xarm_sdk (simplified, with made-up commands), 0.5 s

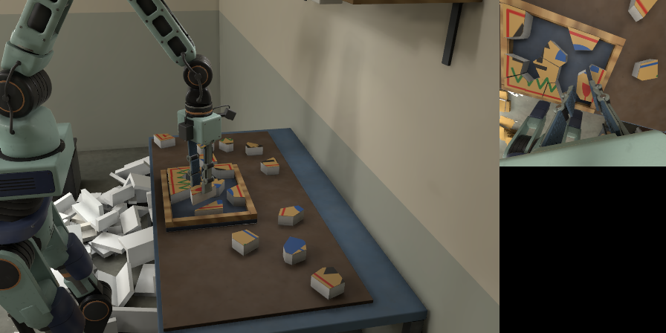R 424 -65 108, -1 1 -100, 54 -84 -1, 32. Base. Camera 320 -1148 683, 18 88 -44, 98 -20 1
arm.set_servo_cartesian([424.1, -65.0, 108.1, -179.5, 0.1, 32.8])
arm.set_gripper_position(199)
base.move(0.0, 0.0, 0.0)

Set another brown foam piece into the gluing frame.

arm.set_servo_cartesian([425.1, -66.6, 96.0, -180.0, 0.0, 32.2])
arm.set_gripper_position(180)
